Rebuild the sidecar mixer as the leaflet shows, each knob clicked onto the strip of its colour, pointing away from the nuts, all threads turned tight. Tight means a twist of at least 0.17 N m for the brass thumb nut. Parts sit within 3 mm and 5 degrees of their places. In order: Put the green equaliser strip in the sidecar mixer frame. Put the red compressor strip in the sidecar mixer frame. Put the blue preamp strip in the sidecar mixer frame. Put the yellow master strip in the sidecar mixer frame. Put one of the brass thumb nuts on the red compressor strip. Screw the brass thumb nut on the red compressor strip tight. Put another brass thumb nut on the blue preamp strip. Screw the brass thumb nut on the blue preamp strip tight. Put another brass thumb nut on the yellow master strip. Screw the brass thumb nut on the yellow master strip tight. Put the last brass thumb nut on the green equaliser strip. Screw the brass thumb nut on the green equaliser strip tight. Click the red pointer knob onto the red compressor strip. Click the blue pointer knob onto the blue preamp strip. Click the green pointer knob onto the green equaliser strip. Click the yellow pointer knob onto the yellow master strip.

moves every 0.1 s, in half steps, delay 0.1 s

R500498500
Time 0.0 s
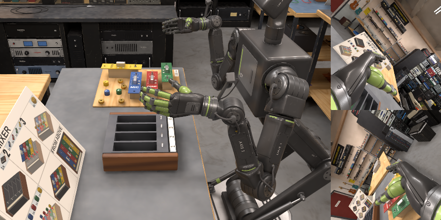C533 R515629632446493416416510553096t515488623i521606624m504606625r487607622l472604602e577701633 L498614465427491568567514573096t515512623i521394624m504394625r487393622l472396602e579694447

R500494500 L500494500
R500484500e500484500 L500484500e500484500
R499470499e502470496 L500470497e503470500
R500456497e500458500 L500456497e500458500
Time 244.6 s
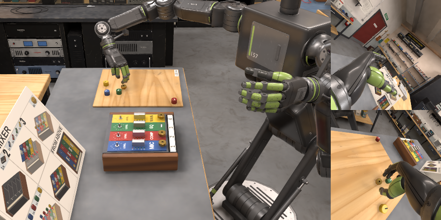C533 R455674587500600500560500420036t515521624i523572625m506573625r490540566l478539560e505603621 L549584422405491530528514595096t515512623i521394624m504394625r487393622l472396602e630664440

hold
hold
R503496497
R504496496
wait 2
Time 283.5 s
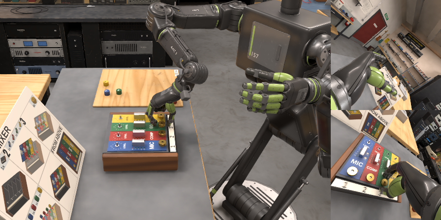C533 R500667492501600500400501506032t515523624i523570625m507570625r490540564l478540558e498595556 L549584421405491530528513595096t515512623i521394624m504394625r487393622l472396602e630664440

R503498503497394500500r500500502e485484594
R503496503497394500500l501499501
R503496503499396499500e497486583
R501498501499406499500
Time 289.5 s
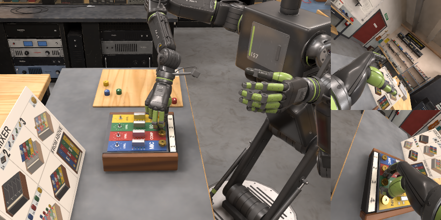C533 R500667493499600501471501404032t515523624i524570625m506570625r490540566l478540559e495587584 L549584421405491530528513595096t515512623i521394624m504394625r487393622l472396602e630664440

R499496501499452499500
R499496499499452501500e496520504
R500498500499450501500e491558517
R501498504500446500500e491578517
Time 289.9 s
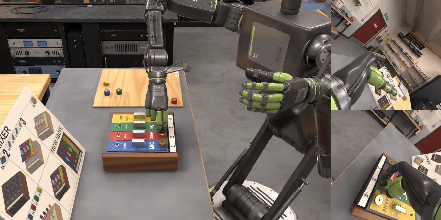C533 R500667492500600501507501400032t515523624i524570625m506570625r490540566l478540559e496586585 L549584421405491530528513595096t515512623i521394624m504394625r487393622l472396602e630664440

R501498504500444500500e493582504
R501498501500434500500t500504500i500496500m500496500e496582487 Le500498503
R501500501500416500500
R501500501499402499500t500504500i500496500m500496500
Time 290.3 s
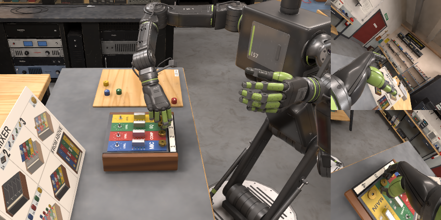C533 R500667493500600501552501414028t515525624i524568625m506568625r490540566l478540559e494603586 L549584422405491530528513595096t515512623i521394624m504394625r487393622l472396602e630664440

R500496500497396500500t500504500i500496500m500496500
R501498501499406501500i500496500m500496500
R501498501499424501500t500504500i500496500m500496500
R501498501501470501500t500499500i500496500m500499500
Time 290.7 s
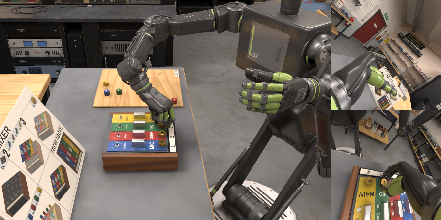C533 R500667493501600500595499469020t515528624i524563625m506563625r490540566l478540559e495610570 L549584421405491530528513595096t515512623i521394624m504394625r487393622l472396602e630664440

R501498501503538503500t499502500i500499500e494490529
R501498504501588501500t500511497i499497499m500497499r500500498l501500499
R501498504500606500500t501518495i499495498m500494498r500500497l501500497e492484596
R503498503500602500500t503521493i498492497m500491496
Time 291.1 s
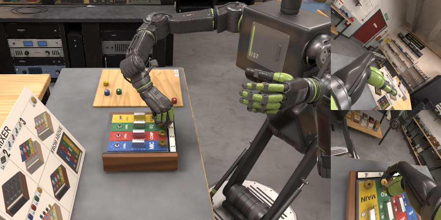C533 R500667493500600501579500439018t514529624i524562625m506563625r490540565l479540559e495609574 L549584421405491530528513595096t515512623i521394624m504394625r487393622l472396602e630664440

R503498500500590500500t504519494r500500497l501500497e499450555
R504498499500582500500t504519494i498491497m500490496r500500497e503414530
R503498500500572500500l500500498e505406506
R504498502500560500500r500500497l500500498
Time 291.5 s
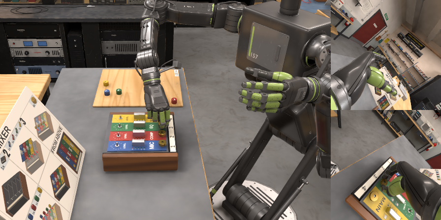C533 R500667493500600501525501403017t514530624i523562625m506562625r491540561l479540555e494598587 L549584422405491530528513595096t515512623i521394624m504394625r487393622l472396602e629664440

R504498502500554500500e506454492
R504498502500552500500r500501497l500501498e503480494
R504500502501554501500
R504500502501562501500
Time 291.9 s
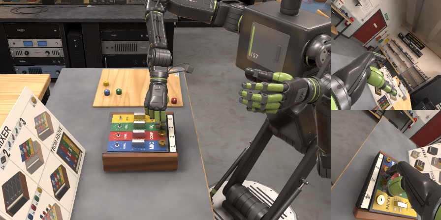C533 R500667493501600501484501401017t514531624i523562625m506562625r491541558l479540553e496587586 L549584421405491530528513595096t515512623i521394624m504394625r487393622l472396602e629664440

R504498502500566503500t504519493r499501499l500501498
R504498502500574503500
R503500500501588501500
R503500500501602501500t504519494i499490497r500501499e500512419
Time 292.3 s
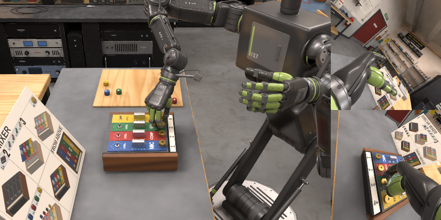C533 R500667493501600500436501423016t515531624i523563625m506562625r490542557l478541551e495591583 L549584421405491530528513595096t515512623i521394624m504394625r487393622l472396602e629664440

R503498500501606501500
R500498500501608501500e514512402
R500498500501608501500
R500498500503608503500t502512497i499495499m500495498
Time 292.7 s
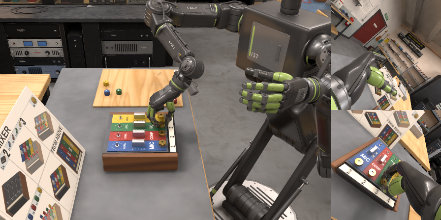C533 R500667493501600500400501502016t515530624i524562625m506562625r490542556l478542551e497595560 L549584421405491530528513595096t515512623i521394624m504394625r487393622l472396602e629664440

R501498501503608503500t501503500i500499500m500499500e527512416
R501498501501588501500t501499500i500503500m500502500e525500435
R501498501501538501500t502497500i500505500m500503500
R503498503500486500500t502494500i500507500m500506500r500499502l500499501
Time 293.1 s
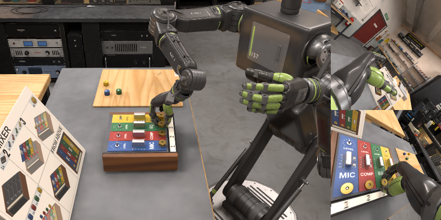C533 R500667492500600500418500557021t515528625i524564625m507564625r490542556l478542551e501597549 L549584421405491530528513595096t515512623i521394624m504394625r487393622l472396602e629664440

R501498504500444500500t500494500i500506500m500507500r500497503e488480532
R498496504499420501500r500499506l500498505
R500498503499412499500t499499500m500502500r500499504l500499504
R501498501499412499500r500500503l501498504
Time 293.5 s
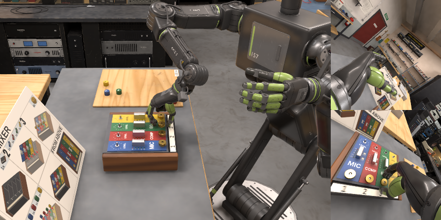C533 R500667492500600500400500507033t515523624i524570625m507572625r490540561l478539555e498593558 L549584421405491530528513595096t515512623i521394624m504394625r487393622l472396602e630664440

R501498501499412499500r500500502l501500504
R501498501497410500500r500500502l501500504
R503498503497410500500r500500502e492492580
R501498504497420500500r500500502
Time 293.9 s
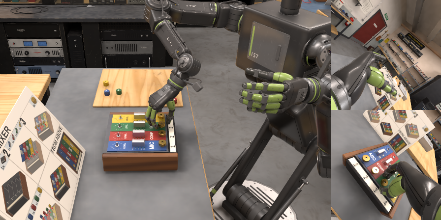C533 R500667492500600501418501443033t515523624i524570625m507571625r490540564l479539559e495591574 L549584421405491530528513595096t515512623i521394624m504394625r487393622l472396602e630664440

R500496503497440500500r500500502
R501498501499462499500
R500498500500484500500
hold
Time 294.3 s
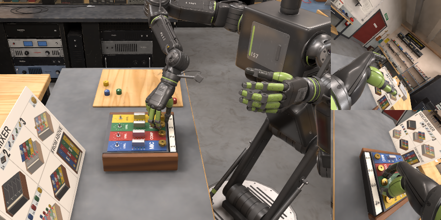C533 R500667492500600500440500420033t515523624i524570625m507571625r490540566l479539560e495590581 L549584421405491530528513595096t515512623i521394624m504394625r487393622l472396602e630664440

hold
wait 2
R503496503t500505500i500496500m500495500
hold
Rt500505500i500496500m500495500
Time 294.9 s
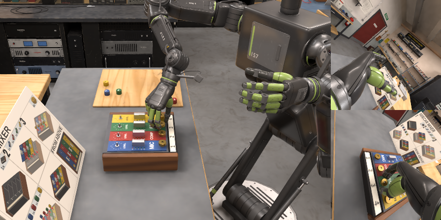C533 R500667492500600500440500420031t515524624i524570625m507570625r490540566l479539560e495590582 L549584421405491530528513595096t515512623i521394624m504394625r487393622l472396602e630664440

Rt500505500i500496500m500495500
Rt500504500i500496500m500495500
Rt500504500i500496500m500499500
Rt500499499i500496500m500500499
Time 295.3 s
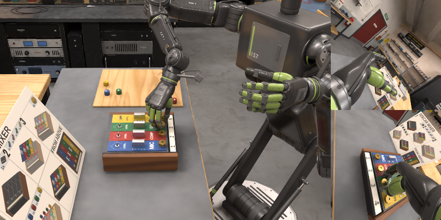C533 R500667492500600500440500420020t515529625i524564625m507565626r490540566l479539560e495590582 L549584421405491530528513595096t515512623i521394624m504394625r487393622l472396602e630664440

Rt500502499i499500500m500498499
Rt501512497i499496499m499492498r500500499l500500499
Rt502521494i498492497m499488496r500500497l500500497
R500498503500504500500t502521493i498491497
R500498503500528500500t502521493i498491497r500500497l501500497e500498482
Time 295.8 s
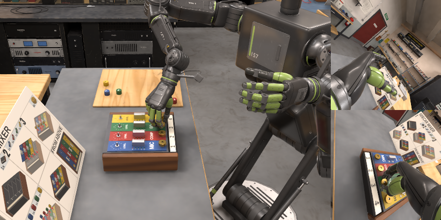C533 R500667492500600500439500421017t515531624i524562625m506564626r490540564l479539558e495590582 L549584421405491530528513595096t515512623i521394624m504394625r487393622l472396602e630664440

R501498501500554500500i499490497m500489496r500500497l501501498
R499498501500568500500t502522492m500488495l501501498
R499500501501570501500t505525491i498489496m499486494r500500497l500500498e505506437
R498498504501570501500t507527489i497489496m499485493l500500498
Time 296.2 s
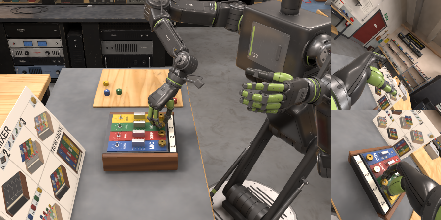C533 R501667492500600500410500456016t511532624i524560625m507564626r490540560l479540555e495591571 L549584421405491530528513595096t515512623i521394624m504394625r487393622l472396602e629664440

R498498504501570501500t509528489r500501497l500500498
R498500504501570501500m499484493l500501498e512508438
R500498506501564501500
R500498506501540499500t512528489r499501499l500501499
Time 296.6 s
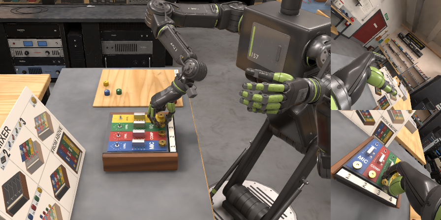C533 R501667492500600500400500500015t509532624i524560625m506564626r491541558l479540552e497593561 L549584421405491530528513595096t515512623i521394624m504394625r487393622l472396602e629664440

hold
hold
R500500508500494500500t506521493i498493498m500488495r500501499
R500500508500480500500t502507498i499497499m500496498r501500500
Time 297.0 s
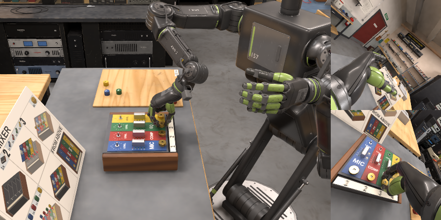C533 R501667491500600500401500511015t514532624i524560625m505564626r490541557l478541552e498594557 L549584421405491530528513595096t515512623i521394624m504394625r487393622l472396602e629664440

R500498508500452500500t499499500i500501500m500501500
R500500508500424500500t499497500i500503500m500503500r500499500e487488563
R500500506500412500500t498496500i500505500m500505500
R501498504499408499500t499492500i500509500m500507500r499500503l500499502e492486580
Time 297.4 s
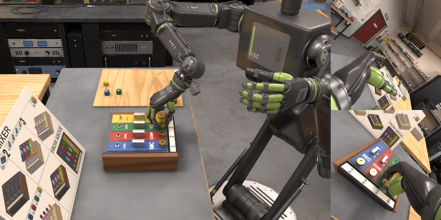C533 R500667492500600500405500470021t514529624i524563625m505566626r490541557l478541552e496592565 L549584421405491530528513595096t515512623i521394624m504394625r487393622l472396602e629664440

R503498503499408499500t501493500i499509500m501504500r500499504l500498506
R504496502497408500500t502496500i499505501r500501505
R504496502499408499500r500500505l500500502e503482554
R504496502499412499500t501501500i500499500r500500504l501500502e507462529
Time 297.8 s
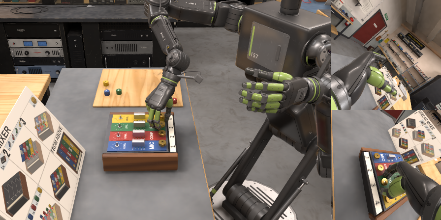C533 R500667493501600502451502413034t515522624i523572626m506571626r490541562l478539557e495589583 L549584421405491530528513595096t515512623i521394624m504394625r487393622l472396602e629664440

R501494499494430500500r500499503
R500494500494452500500l500500502e502494511
R501496501497474500500r500500501
Rl500500501
